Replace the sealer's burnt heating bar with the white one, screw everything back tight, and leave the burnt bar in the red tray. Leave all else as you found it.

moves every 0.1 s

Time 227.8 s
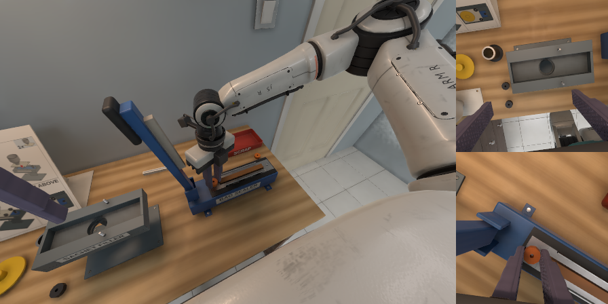C547 R487606317497600498560504580026e559511326 L415562266500600500591500542128e372515208 E476547

R500501500502446502500
R500501500502449502510e503505501
R500501500501468501509
hold
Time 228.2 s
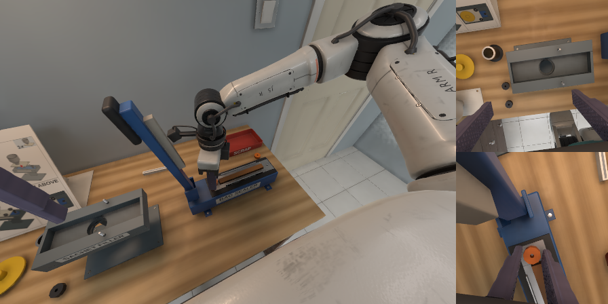C547 R487606317496600498505503600036e560513326 L415562266500600500591500542128e372515208 E476547

hold
R500500500500500500500
hold
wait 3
R500500500499522500500
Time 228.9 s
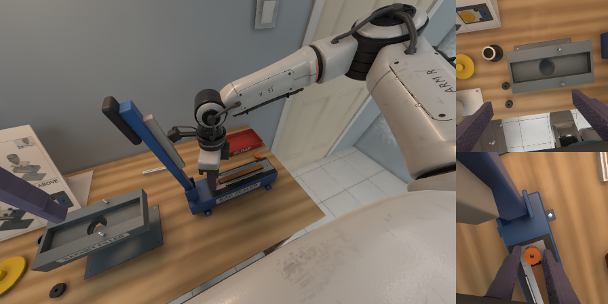C547 R487606317496600498504503600035e560514326 L415562266500600500591500542128e372515208 E476547

R500500500498544499500
R500500500498552499500
R500500500498553499500e496490497
R500499500498553499500
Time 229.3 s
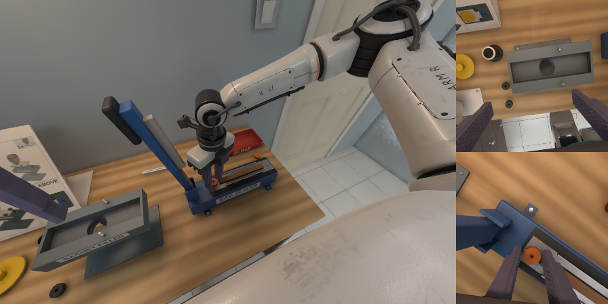C547 R487606317496600498570505571035e559511326 L415562266500600500591500542128e372515208 E476547

R500499500498552499500
R500500500498552499500
R500501500498552499500
R500500500498553498500e495491497
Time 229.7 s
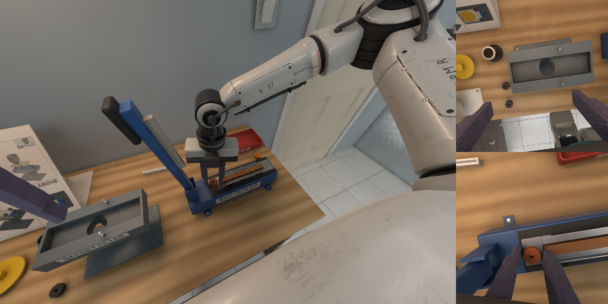C547 R487606317495600498600505499035e558508325 L415561266500600500591500542128e372515208 E476547

R500500500497553499500
R499500500498552499500
R501500500498552499500e494489496
R500500500498553499500
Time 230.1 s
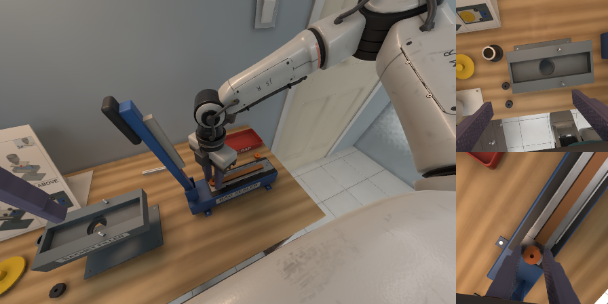C547 R487606317496600498576502435035e556504323 L415561266500600500591500542128e372514208 E476547

R500500500498549499500
R500500500498530499500
R500499501499510500500
hold
